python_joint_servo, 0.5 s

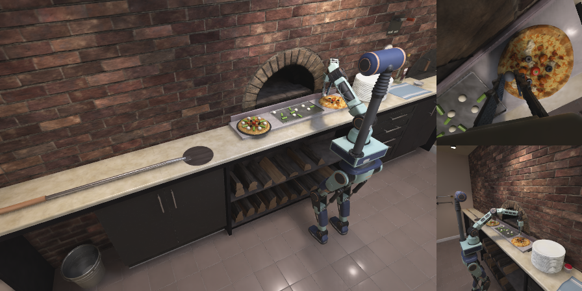R joints -7 52 -59 65 45 83 -25, 605 -219 88, 3 0 -100, -33 -94 -1, 26. Torso joints 408. Base. Camera -863 1353 1030, 75 -28 -60, -38 -92 -5
arm.servo_j([-0.127, 0.916, -1.036, 1.127, 0.780, 1.442, -0.433])
arm.gripper.move(0.026)
torso.move(0.408)
base.move(0.000, 0.000, 0.000)

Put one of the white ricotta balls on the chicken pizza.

arm.servo_j([0.104, 1.087, -0.968, 0.827, 0.864, 1.471, -0.420])
arm.gripper.move(0.025)
